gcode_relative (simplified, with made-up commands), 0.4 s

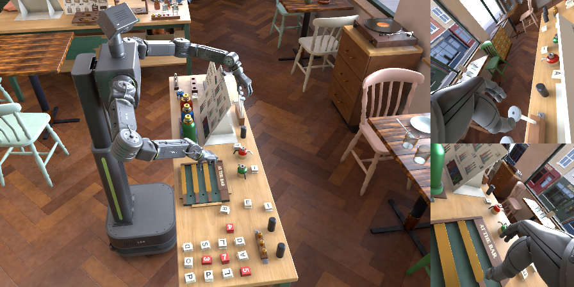R 411 -341 150, 0 1 -100, 87 49 1, 62, tips 13 2 105, 20 77 105, 5 77 105, -8 34 55, -18 33 50. L 672 128 219, 0 0 -100, -74 68 0, 39, tips 13 -14 104, 20 -66 105, 6 -66 105, -8 -33 55, -18 -33 50. Base. Camera 308 -1495 1312, 9 74 -66, 99 -13 -1

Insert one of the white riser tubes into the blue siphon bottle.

T1 G91 G1 X0.0 Y0.0 Z0.0 A0.0 B0.0 C0.0 S62.7
T2 G91 G1 X-1.1 Y2.1 Z-19.8 A0.0 B0.0 C0.0 S39.6
